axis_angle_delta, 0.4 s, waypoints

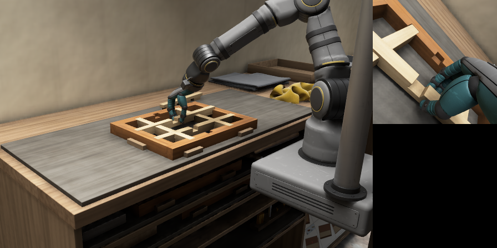R 472 161 42, -7 2 -100, 100 2 -7, 15, tips 13 24 104, 18 51 105, 3 52 105. Base. Camera -353 953 415, 67 -67 -32, -70 -71 2

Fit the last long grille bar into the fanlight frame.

position: -0.2 -0.1 -0.6; rotation: 0.07 -1.00 -0.01 3.5; gripper: 0.1; thumb: 0.0 1.6 -0.5; index: -0.1 -0.8 -0.3; middle: 0.0 -0.4 -0.2
